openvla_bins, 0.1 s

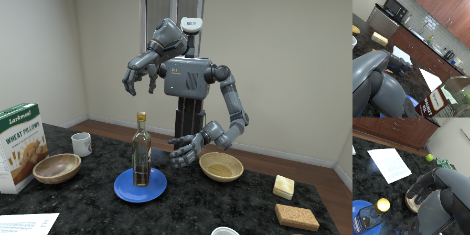R -120 -95 648, -5 94 35, -85 15 -51, 50, tips 17 14 124, 27 80 124, 6 80 124, -13 40 66. L -15 120 700, -97 22 -5, -13 -35 93, 96, tips 16 11 122, 29 -105 124, 6 -105 125, -18 -105 121. Camera 1422, 6 -93 -36

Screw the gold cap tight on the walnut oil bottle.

done
